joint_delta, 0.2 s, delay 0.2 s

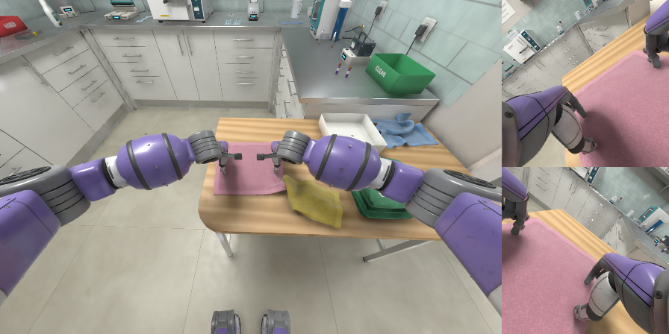R joints 81 34 -77 97 26 -69 68, 563 -92 819, 1 0 -100, 100 1 1, 28, tips 15 17 124, 15 77 125, 6 44 74, -10 40 66. L joints 83 35 -80 97 28 -68 69, 564 99 819, 1 0 -100, -100 0 -1, 29, tips 15 -16 124, 15 -78 125, 6 -44 74, -10 -40 66. Torso joints 434. Base. Head 0 52. Camera 161 0 1310, 62 0 -78, 0 -100 0

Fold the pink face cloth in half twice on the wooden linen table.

R494497499491494508500501t500500500i500500500m500500500r500500501 L496497499493496505500500t500500499i500500500m500500500r500500500 B500500500
